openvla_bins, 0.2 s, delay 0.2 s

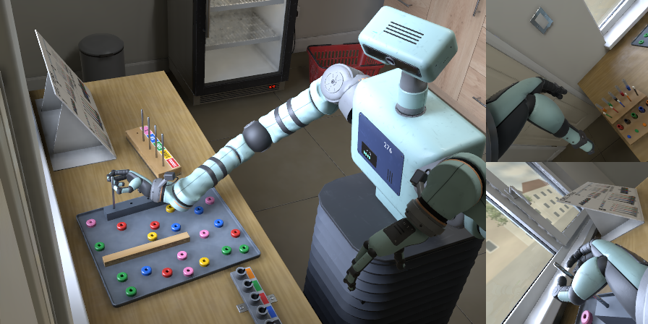R -355 59 1538, -82 19 -55, -55 -54 64, 11, tips 15 23 90, 14 56 92, 5 37 62. L 216 180 945, -6 78 62, 92 -20 34, 81, tips 13 10 103, 18 -89 104, 3 -90 105. Base. Camera 1137, 6 -78 -62

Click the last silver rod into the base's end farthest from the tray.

128 128 129 128 128 128 35 128 128 128 128 128 128 128 128 128 128 128 128 128 128 128 255 128 128 128 128 128 128 128 128 128 128 128 128
